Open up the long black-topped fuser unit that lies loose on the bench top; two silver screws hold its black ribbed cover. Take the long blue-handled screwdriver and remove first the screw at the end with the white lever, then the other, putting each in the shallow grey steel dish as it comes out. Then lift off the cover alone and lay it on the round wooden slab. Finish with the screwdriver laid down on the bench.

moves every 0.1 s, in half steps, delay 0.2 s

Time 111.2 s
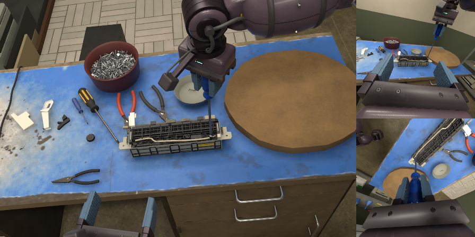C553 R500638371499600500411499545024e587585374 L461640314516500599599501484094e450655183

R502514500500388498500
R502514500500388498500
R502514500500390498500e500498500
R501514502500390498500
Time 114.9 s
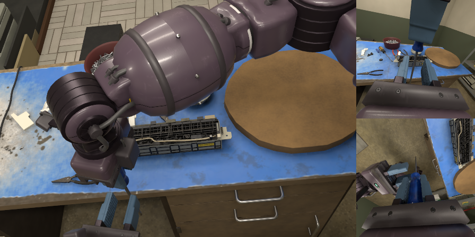C553 R461628317500600500532500595024e539581356 L461640314516500599599501484030e450655183

R500500494
R500500498 L500500500
hold
hold
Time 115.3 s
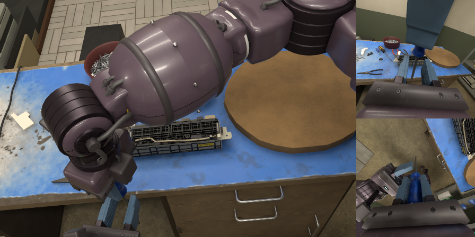C553 R461628313500600501542500591024e538581354 L461640314516500599599500484029e450656183

hold
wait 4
R500500502500500500528
hold
hold
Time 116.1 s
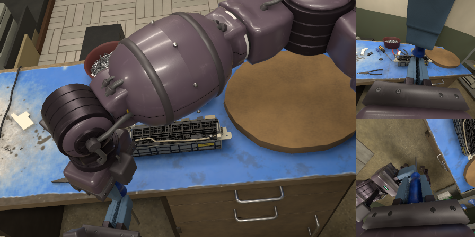C553 R461628313500600501541500591024e537581354 L461640314516500599599500484004e450655183

hold
hold
hold
R500494500
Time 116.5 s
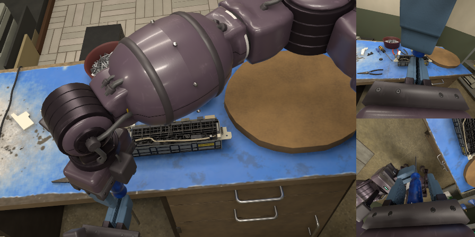C553 R461628314500600500541500591052e538581354 L461640314516501599599500484004e450655183

R500482500
R500464500
R502442499
R505432505500500502500
